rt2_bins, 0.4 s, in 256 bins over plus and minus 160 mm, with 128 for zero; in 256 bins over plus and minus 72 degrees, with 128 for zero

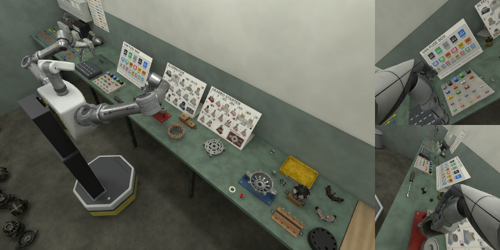R 527 -195 230, -1 0 -100, 38 93 0, 0, tips 18 40 122, 20 61 123, 7 48 68, -11 46 60. L 431 458 305, 0 0 -100, -100 0 0, 104, tips 9 10 133, 25 -112 135, 6 -113 135, -11 -113 131. Base. Camera -165 -1180 1254, 49 43 -76, 68 -74 2

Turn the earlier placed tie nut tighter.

0 128 128 129 128 128 128 255 126 108 136 126 144 137 128 128 128 128 128 128 128 128 128 128 128 128 0 128 128 128 128 128 128 128 128 128 128 128 128 128 128 128
